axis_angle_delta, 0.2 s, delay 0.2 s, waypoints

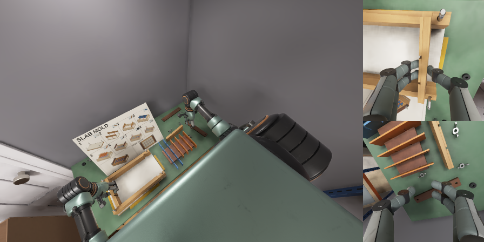R 448 -400 989, -11 4 -99, 95 -31 -11, 31, tips 0 -25 145, 12 23 146, -12 24 146. L 412 190 937, 0 -13 -99, -2 99 -13, 9, tips 0 13 145, 12 -13 146, -12 -13 146. Base. Camera 111 -48 1687, 46 -38 -80, -63 -77 0

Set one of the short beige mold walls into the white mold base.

right position: 0.0 0.0 0.0; rotation: 0.84 -0.10 0.53 0.2; gripper: 3.1; thumb: 0.0 0.0 0.0; index: 0.0 0.0 0.0; middle: 0.0 0.0 0.0
left position: 0.0 0.0 -2.3; rotation: -0.87 -0.49 0.02 0.7; gripper: 0.0; thumb: 0.0 -2.0 -1.0; index: 0.0 1.5 -0.7; middle: 0.0 1.5 -0.7
base: 0.0 0.0 0.0
